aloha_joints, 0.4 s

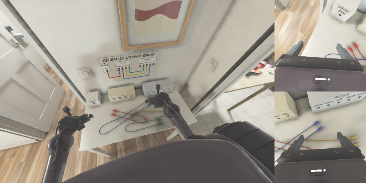R joints -18 15 -1 124 -9 -77 33, 450 -260 144, 49 -12 -86, -24 -97 0, 109. L joints -15 18 -5 122 -11 -79 42, 456 249 139, 47 13 -87, 29 -96 1, 110. Torso joints 854. Base. Head -18 51. Camera 124 -23 740, 60 -20 -78, -31 -95 0
[-0.256, 0.313, -0.090, 2.134, -0.195, -1.379, 0.740, 1.00, -0.309, 0.258, -0.024, 2.167, -0.164, -1.346, 0.576, 0.99, 0.854, 0.000, 0.000, 0.000, -0.315, 0.890]

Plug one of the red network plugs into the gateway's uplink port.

[0.129, 0.342, -0.551, 1.846, 0.073, -1.566, 1.144, 0.39, -0.309, 0.259, -0.024, 2.169, -0.163, -1.348, 0.576, 0.36, 0.854, 0.000, 0.000, 0.000, -0.315, 0.890]
